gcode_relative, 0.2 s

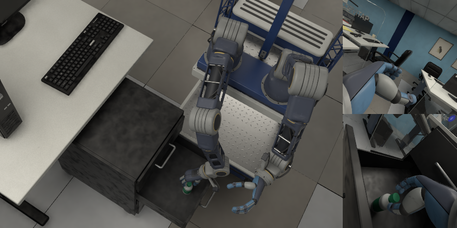R 616 -1 429, 7 -1 -100, 51 -86 4, 36, tips 12 15 104, 20 63 105, 5 63 105, -8 34 55. L 759 178 944, 65 -75 -15, -76 -65 -1, 62, tips 13 -2 104, 18 -76 105, 3 -76 106, -10 -77 102. Camera 1246 120 2233, -44 -19 -88, -52 85 8

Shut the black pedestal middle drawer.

T1 G91 G1 X-0.7 Y0.6 Z32.5 A0.0 B0.0 C0.0 S35.9
T2 G91 G1 X0.0 Y0.0 Z0.0 A0.0 B0.0 C0.0 S62.0
